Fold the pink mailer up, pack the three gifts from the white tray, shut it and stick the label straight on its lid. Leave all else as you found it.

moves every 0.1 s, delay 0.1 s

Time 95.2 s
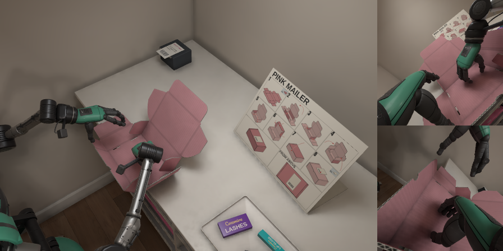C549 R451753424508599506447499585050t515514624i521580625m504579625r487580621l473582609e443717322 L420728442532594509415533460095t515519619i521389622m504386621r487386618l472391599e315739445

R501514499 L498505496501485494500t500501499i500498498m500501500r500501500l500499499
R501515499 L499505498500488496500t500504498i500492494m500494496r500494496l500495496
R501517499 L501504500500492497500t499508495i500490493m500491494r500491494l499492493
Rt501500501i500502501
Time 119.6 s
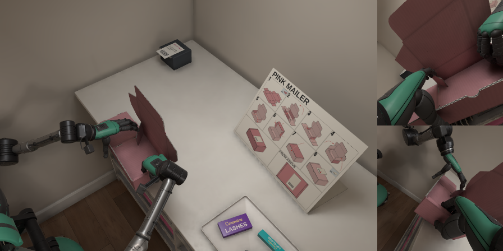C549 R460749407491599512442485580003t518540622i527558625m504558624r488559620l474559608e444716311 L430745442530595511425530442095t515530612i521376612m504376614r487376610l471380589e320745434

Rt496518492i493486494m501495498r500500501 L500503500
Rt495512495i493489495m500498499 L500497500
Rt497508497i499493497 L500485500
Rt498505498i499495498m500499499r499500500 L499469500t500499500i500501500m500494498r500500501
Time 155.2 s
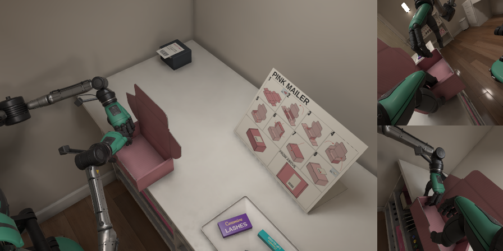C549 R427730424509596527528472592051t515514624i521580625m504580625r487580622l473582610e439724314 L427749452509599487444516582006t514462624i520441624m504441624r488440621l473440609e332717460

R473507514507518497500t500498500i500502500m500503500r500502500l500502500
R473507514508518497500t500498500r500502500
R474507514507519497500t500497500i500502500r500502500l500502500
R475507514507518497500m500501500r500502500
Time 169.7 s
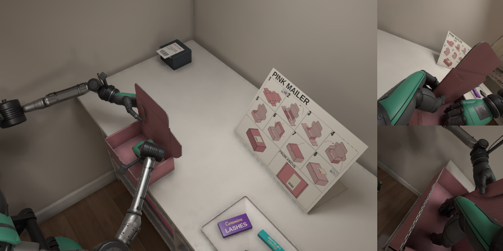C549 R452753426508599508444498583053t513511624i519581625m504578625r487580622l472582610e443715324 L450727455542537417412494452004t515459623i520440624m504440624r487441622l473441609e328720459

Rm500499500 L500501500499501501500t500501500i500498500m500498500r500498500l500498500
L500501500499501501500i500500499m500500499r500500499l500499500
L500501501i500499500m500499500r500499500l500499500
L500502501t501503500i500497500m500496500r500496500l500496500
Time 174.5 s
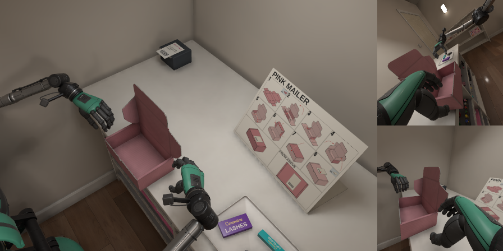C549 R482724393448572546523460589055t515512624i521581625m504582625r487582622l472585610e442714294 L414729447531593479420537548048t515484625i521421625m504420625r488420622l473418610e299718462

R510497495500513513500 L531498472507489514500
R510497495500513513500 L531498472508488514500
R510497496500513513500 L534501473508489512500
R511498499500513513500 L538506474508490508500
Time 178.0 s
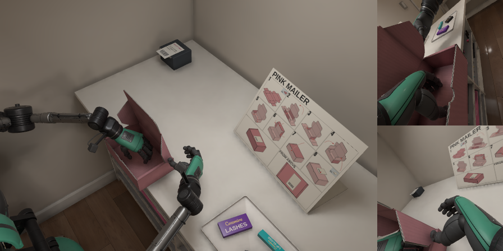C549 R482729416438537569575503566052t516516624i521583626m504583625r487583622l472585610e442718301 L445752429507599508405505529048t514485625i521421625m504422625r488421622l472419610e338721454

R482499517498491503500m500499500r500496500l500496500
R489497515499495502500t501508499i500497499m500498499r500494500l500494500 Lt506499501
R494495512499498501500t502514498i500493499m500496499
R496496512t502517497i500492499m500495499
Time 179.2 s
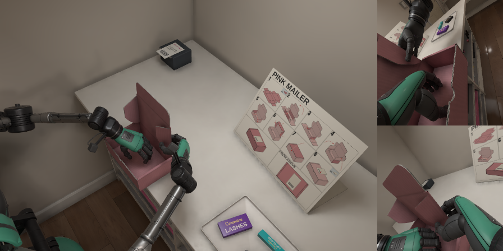C549 R471726430429536560566507574012t515538621i521563623m504567624r487568622l472570610e444716312 L445752429507599508405505530048t515485624i521421625m504422625r488421622l472419610e338721454

R503501505i500495499r500497500l500497500
R502501504500501500500m500497500r500498500l500497500
R502501504t501507498i500495499r500498500
Rt501508498i500494499m500498500r500498500l500497500
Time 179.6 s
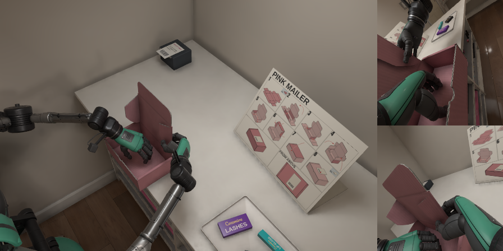C549 R472726431430537561567507573006t515541620i521561623m504563623r487564622l472567610e444716313 L445752429507599508405505530048t515485624i521421625m504422625r488421622l472419610e338721454

Rm500498500r500498500
Rt501509497i500494499m500498500r500498500
R500501503500500500500t501510496i500493498m500498500r500498500l500498500
Rt501511496m500498500r500498500
Ri499492498r500498500
hold
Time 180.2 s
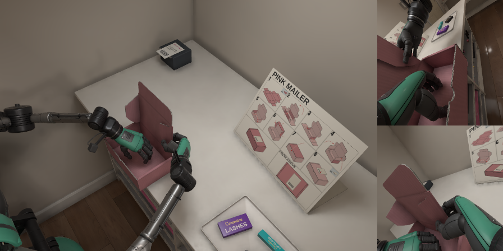C549 R472726431430537561568507573004t514541621i521561624m504560624r487560622l472562610e444716313 L445752429507599508405505530048t515485624i521421625m504422625r488421622l472419610e338721454

Rm500497499l500499500
Rt502512496i500491497r500499500
Rl500498500 Lt507499501
Rr500499500
R500502503t502511496m501497499r500499500
Rt501509497i500493498
R501502504500499500500t501507498i500495499m500498500
Rt500503500i500498500m500499500
R501502504500498501500t500501500i500501500m499501500r500501500
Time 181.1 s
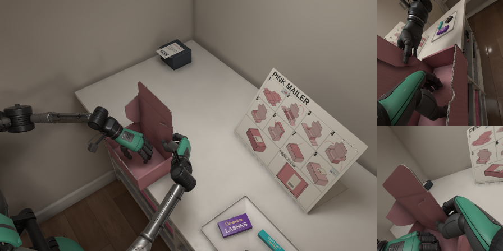C549 R472726431430537561568507573004t514540622i521560624m504559624r487558622l473560610e444716314 L445752429507599508405505530048t515485625i521421625m504422625r488421622l472419610e338721454

R501503503t500500499i500502500m500502500r500502500l500502500
R502503503499499501500t500503499i500499500m499500500r500499500l500499500 Lt507499500
Rt500502499i500499500m500500499r500501500l500501500
R503503501499499500500t500500499i500502500m500502500r500502500l500502500
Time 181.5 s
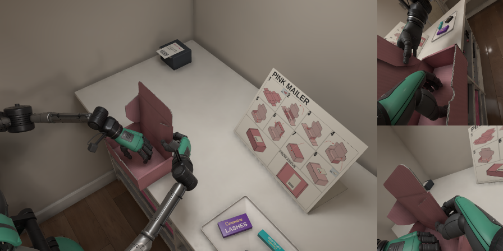C549 R472726432428536560566508575007t514538623i521561624m504560624r487559622l473561610e444716315 L445752429507599508405505529047t515484624i521421625m504422625r488421622l472419610e338721454

R503503498t501490500i500510500m500509500r500510500l500511500
R503503496t501493500i500505500m500503501r500505500l500506500 Lt507500501
R504502494500499501500t500487501i500508500m500506501r500509500l500508500
R504502492500498501500t500490501i500504501r500504500
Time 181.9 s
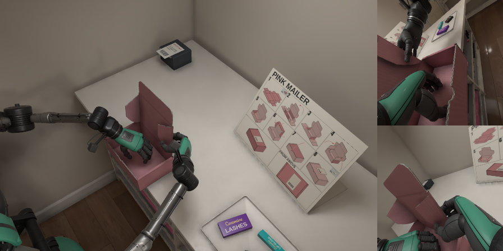C549 R472727431428537559566508575021t515531623i521567625m504566624r487566622l473568610e444716315 L445752429507599508405505530048t515484624i521421625m504422625r488421622l472419610e338721454

R507503490t500484501i500509501m500510501r500509500l500509499
R509503486t501490501i500504501m500505501r500503500l500504499
R514502479t501488500i500508500m500508501r500507500l500508500
R517501471500501500500t500493500i500510500m500510500r500510500l500509500
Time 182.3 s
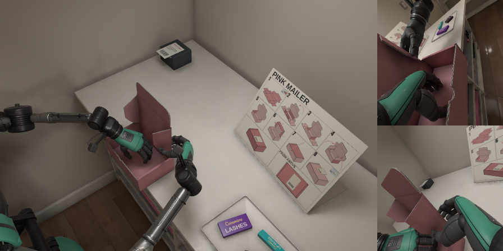C549 R474727426427536558564508576043t515515624i521575626m504573625r487573622l473575609e444716312 L445752429507599508405505530048t515485624i521421625m504422625r488421622l472419610e338721454

R517501464t500497500i500508500l500507500 L499515500
R514501462i500503500l500505500 L500513501
R509501469 L502508502
R506500479 L504502504498498498500t503500501r500501500
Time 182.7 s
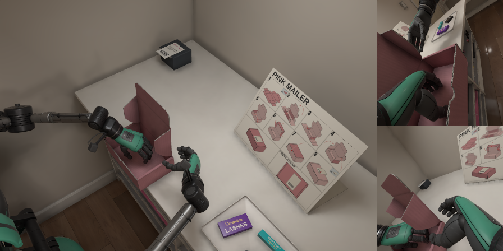C549 R480727412428536559565508575058t515510624i521583626m504582625r487583622l473584609e443716303 L445752430507599508405505530048t516485624i521421625m504422625r488421622l472419610e338721454

R503500489 L506499505498494497500t499495500i500503500m500501500
R502499494 L507496505498490495500t498489499i500505500m500502500r500502500l500502500
R500499496 L507497504498486494500t498482497i500508499m500504500e496503499
R499499496 L506498504498483493500t500482496i500510498m500506499r500503500l500503500
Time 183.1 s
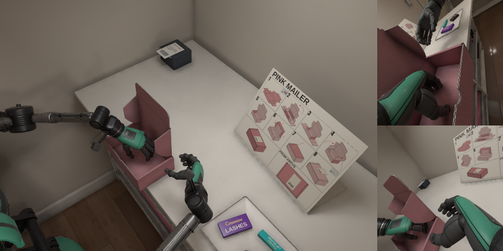C549 R482727406428536559565508575057t515510624i521582626m504583625r487583622l473585609e443716299 L447751431509599506403508522043t517482625i521423625m504422625r488422622l472420610e338722454

R500499495 L506500505499482493500t498505500i500499500m500501500r500502500
R500500496 L507501504499482494500t498510502i500497501m500501501r500503500l500503500
R500499496 L507502504498481494500
R500499496 L507501504498481494500t500503501i500501500m500501500r500502500l500500499
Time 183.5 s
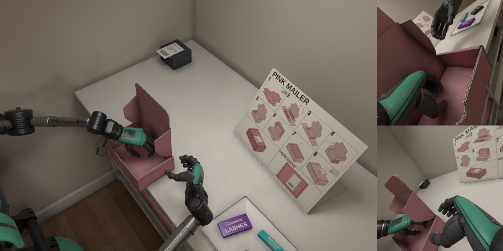C549 R482726404428536559565508575057t515510624i521582626m504583625r487583622l473585609e442715297 L450751433517598507401517498034t515476624i521427625m504426625r488424622l472423610e337725452

R500499495 L507501504499481494500t500497500r500502500l500501500
R500499496e501496495 L507501505499482494500t500498500i500502500m500502500r500502500
R501499496 L510502507499485495500t501494499i500503500m500502500l500502500
R501499496 L514502510499489497500t501488497i500506499m500504499
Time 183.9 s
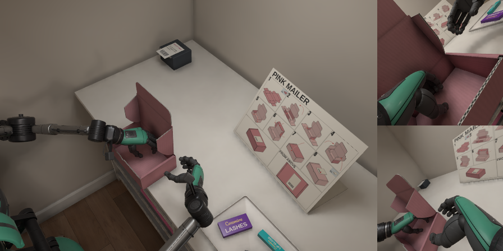C549 R482726402428536559565508575057t515510624i521582626m504583625r487583622l473585609e443714295 L454751435524597510409526468034t515477624i521428625m504427625r488428622l472424609e340730446

R500500496 L518502514499494498500t501487497i500507499m500504499
R500499496 L522501517500497499500t500498500i500501500m500501500
R500499495 L523500519t499510502i500496501m500498501
R500499495 L523499518
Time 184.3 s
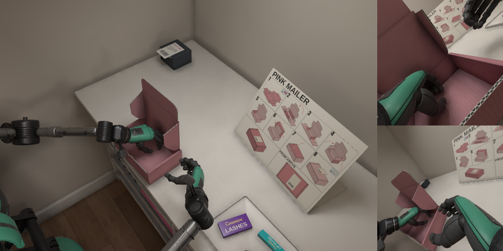C549 R482725401428536559565508575057t515510624i521582626m504583625r487583622l473585609e442714294 L461751440525596511412527461018t516466622i521434625m504431625r488428622l472425609e344729444

L516499512
Lt500506501
Li500499500m499498500
L500500500t500505501
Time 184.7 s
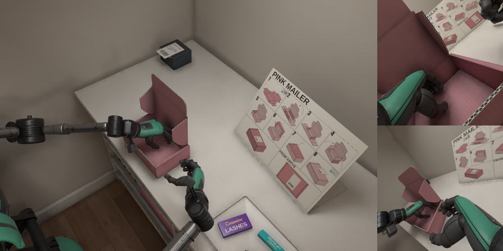C549 R483725400428536559565508575057t515510624i521582626m504583625r487583622l473585609e442714293 L468751445525596511412527461031t515476624i521429625m504429625r488428622l472425609e350726443

R499499499 L505500504
R499498497500500499500 L513502512t501505501
R499499497 L515503514
R500500498 L513503511
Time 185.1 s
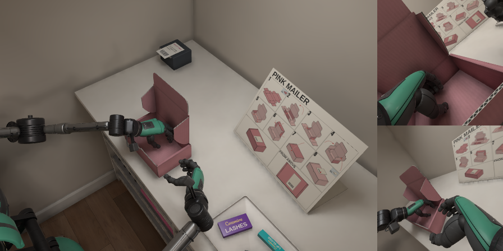C549 R482725399428536559565508575057t515510624i521582626m504583625r487583622l473585609e442714292 L470751447525596512412528461034t515478624i521428625m504429625r488428622l472425609e351724443

L508503507
hold
hold
Lt499503500
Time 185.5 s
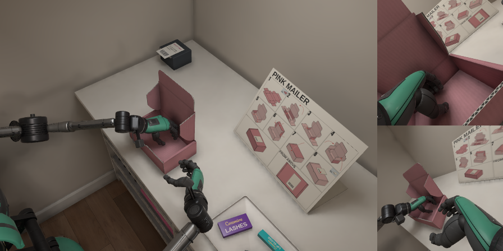C549 R482725399428537559565508575057t515510624i521582626m504583625r487583622l473585609e442714292 L473751450525596512412527461034t516478624i521428625m504428625r488428622l472425609e355722442

hold
Lm501499500
R500500499
R499499499 Lt499503501
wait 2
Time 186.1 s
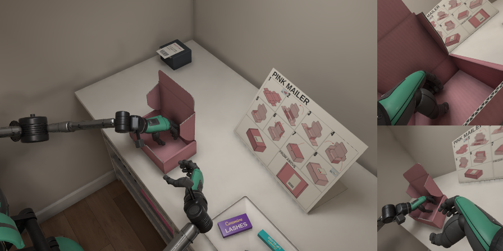C549 R482724398428537559565507575057t515510624i521582626m504583625r487583622l473585609e442714291 L473751450525596512412528461034t516478624i521428625m504428625r488428622l472425609e354722442

hold
R502501499499499498500i500501500r500501500l500501500 L499500500t498503500
R503501497499497496500 L499497499m499499500
R505502494499494493500 L496489497
R507502492499491490500t500499500i500501500m500501500r500501500l500501500 L493479494t499500500
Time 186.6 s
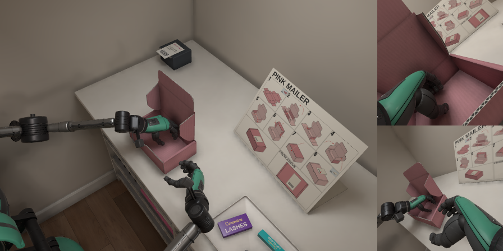C549 R483725397428540556563506577058t515510624i521583626m504583625r487584622l473586609e442713292 L473750450525596512412527461037t514480625i521428625m504428625r488428622l472425609e354722442

R508503490498489487500 L488473491500502500500t501498500m500501500
R508503490498488485500 L485472489499505501500t501499500i500499500m500499500r500498500l500499500
R508503489498488485500 L482476490499509502500
R508503489498488485500i500501500m500501500r500501500 L481479491499512503500t501502500i500497500m500498500r500497500l500498500
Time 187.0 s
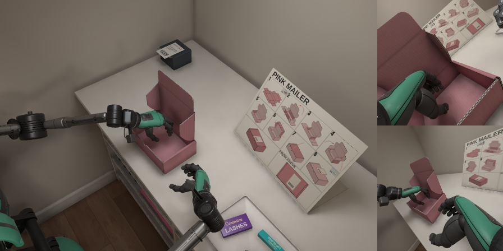C549 R486727393429555544551497586059t515510624i521584626m504584625r487584622l473587609e444711296 L468739446525596510410527465036t515479625i521428626m504427625r488427622l472425609e352722445

R508504489498488485500 L480482492499515505500l500498500
R508504490498488484500t500499500i500501500m500502500r500501500l500501500 L481483493498517505500m500498500l500498500
R508503490498488484500i500501500 L479486496498517503500i500499500r500499500l500498500e485492516
R508503489498487484500 L477488499499516500500
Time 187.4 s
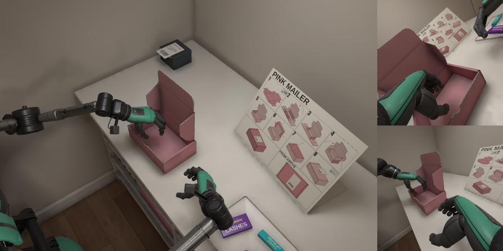C549 R490729387438573529532489594061t515509624i521585626m504585625r487585622l473588609e447707301 L459732443521598503403521487041t515481625i521425626m504425625r488425622l472423609e345719452

R508503489498487484500 L474492506499515496500
R507503489498487484500t500499500i500501500r500502500l500501500 L472495511499515493500
R507503489498488484500 L470497515499514490500
R507503489498488484500 L469498517499513488500
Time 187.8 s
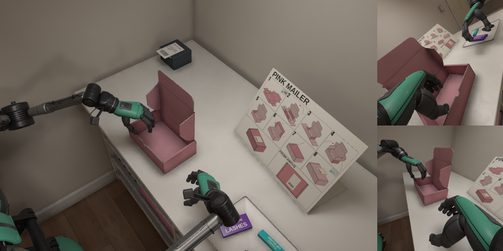C549 R493731383450584518514487598062t515508624i521585626m504586625r487586622l472589609e448705304 L449730446527596498404527505041t515481625i521425626m504425625r488424622l472422609e336720456

R507504489498487484500 L469499520498513488500
R507504489498487484500t500499500i500501500m501501500 L470500524498513488500
R506504489498488485500 L472501529497512487500
R507504489498488485500t500498500i500501500m500502500r500501500l500501500 L473503534496512487500
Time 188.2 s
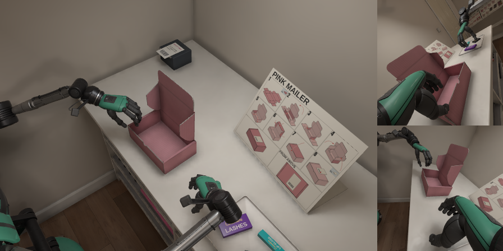C549 R497733378468594509493489599063t515508624i521586626m504586625r487587622l473589609e449703304 L438730454542590490412544521041t515481625i521425626m504425625r488424622l472422609e318722460

R507504489498488485500i500501500 L474503537495512487500
R507504488498488485500 L475504538495511488500
R506504488498489486500 L476504537495510488500
R506504490498490488500 L478504533495510489500
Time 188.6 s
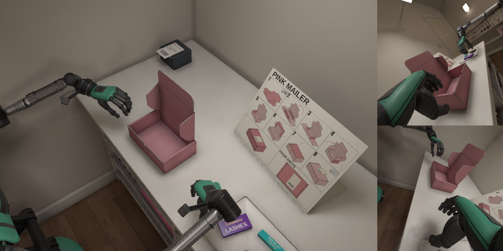C549 R501736373490600502473496596066t515506624i521587626m504588625r487588622l473589609e449701302 L426731470556579475428562531041t515481625i521425626m504425625r488424622l472422609e309726458

R505503492498493491500 L484503525496508491500
R503502495499495494500 L490502517498505494500
L495501509499503498500
hold
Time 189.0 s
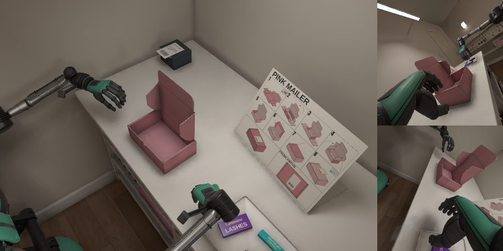C549 R503737370500600500465500594066t515506624i521587626m504588625r487588622l473589609e449701300 L422731477561572467437570534041t515481625i521425626m504425625r488424622l472422609e311727456

hold
hold
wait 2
L499499499
R499499499 L498499498
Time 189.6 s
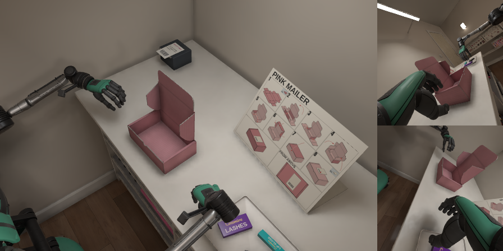C549 R503737370500600500465500594066t515506624i521587626m504588625r487588622l473589609e449701300 L422732477561572466437569534041t515481625i521425626m504425625r488424622l472422609e312727457

hold
hold
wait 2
L498499500 B501499500
L495499500 B503498500
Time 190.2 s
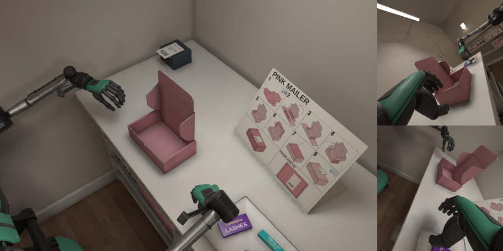C549 R503737370500600500465500594066t515506624i521587626m504588625r487588622l473589609e449701300 L421731477561572466437569534041t515481625i521425626m504425625r488424622l472422609e311727457

L493500500 B505496499
L492500501 B506495499
L490499501 B508494499
L486499500 B509493498
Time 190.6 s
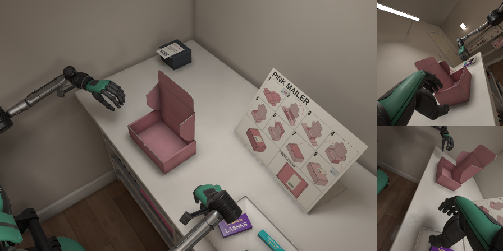C549 R505737370500600500465500594066t515506624i521587626m504588625r487588622l473589609e452701300 L421731477561572467437569535041t515481625i521425626m504425625r488424622l472422609e312727457

R500499500500500499500 L484500500500499500500 B510492498
L484500501 B511491498
L483499501 B513490498
L483500501e483497499 B513490497
